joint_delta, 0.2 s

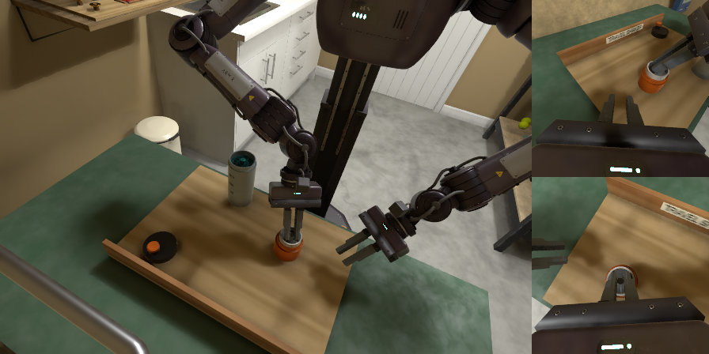R joints 44 37 -79 102 -38 -48 -85, 478 -45 87, 45 20 -87, 40 -92 0, 12. L joints 58 52 -110 99 5 -5 -118, 486 82 83, 47 -64 -61, -80 -60 0, 20. Torso joints 832. Base. Camera 879 -43 644, -70 -14 -70, -30 95 10

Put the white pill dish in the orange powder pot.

R497498486486528506482497 L500500500499500500500500 B500500500
